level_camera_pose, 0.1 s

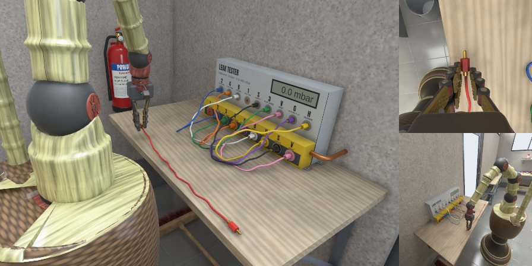R -221 460 1019, -6 99 10, 88 0 47, 16. Base. Camera 527, 2 43 90, 100 -4 0
R445615505494599510588500547016 B500500500

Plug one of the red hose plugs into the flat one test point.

R450609510496599511595500531000
